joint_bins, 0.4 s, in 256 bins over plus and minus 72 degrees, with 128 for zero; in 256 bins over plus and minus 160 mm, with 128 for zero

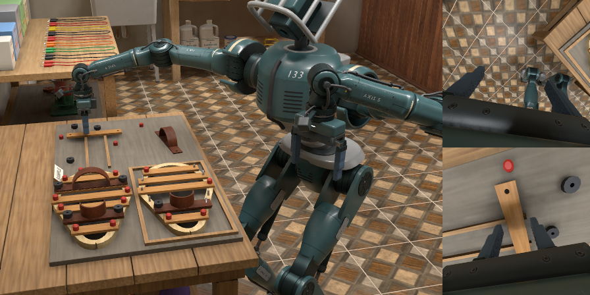R joints 97 77 -119 44 -72 75 -5, 366 -712 55, 1 0 -100, -51 -86 0, 50. L joints 118 71 -94 111 107 -108 41, 380 342 274, 0 0 -100, 0 -100 0, 110. Torso joints 256. Base. Camera 1371 1055 855, -63 -66 -41, -72 69 0

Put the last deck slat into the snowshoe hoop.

122 126 128 126 132 124 126 115 128 128 128 128 128 128 128 255 128 128 128 128
